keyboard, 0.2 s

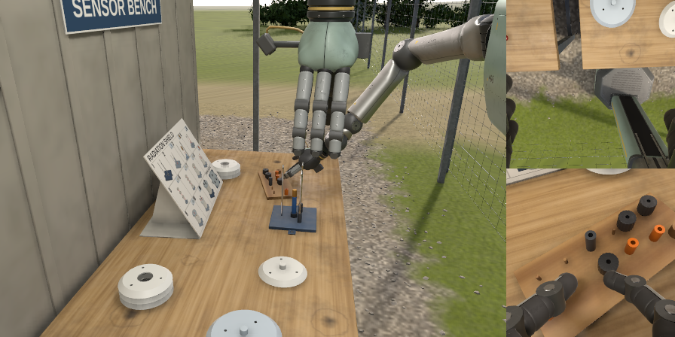R 129 586 1394, -67 66 34, 42 -4 91, 22, tips 0 -21 145, 23 101 131, 0 19 147, -23 100 132. L 100 164 556, 0 100 0, 27 0 96, 126, tips 0 76 145, 23 -74 147, 0 -74 147, -23 -74 147. Base. Camera 660, 0 38 93, 100 0 0

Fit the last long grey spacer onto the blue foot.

R> a30 r1 w18
